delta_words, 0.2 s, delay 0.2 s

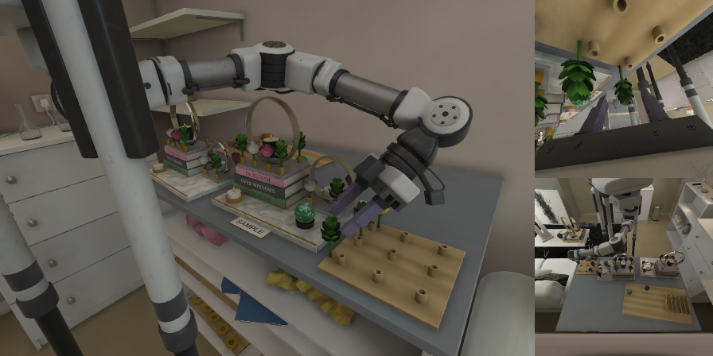R 115 260 404, -71 70 -6, 8 0 -100, 58. Base. Camera 351, -3 39 92, 100 7 0

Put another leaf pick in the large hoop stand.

R left 19 down 19 near 2 tipaway 0 close 25 B500500500
